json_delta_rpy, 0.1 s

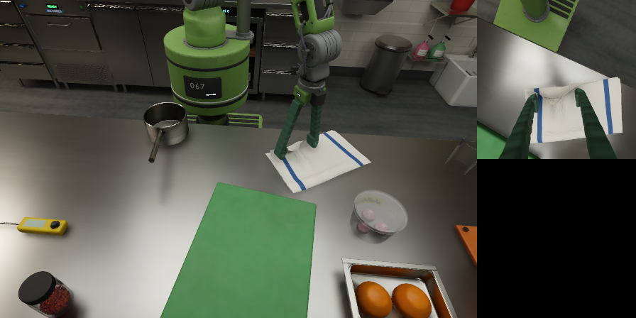R 471 349 25, -1 0 -100, -52 85 0, 104. Camera 1120 204 611, -70 -4 -71, -8 100 2

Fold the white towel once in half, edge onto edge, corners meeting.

{"arm": {"position": {"x": 0.5, "y": -0.1, "z": -1.8}}}
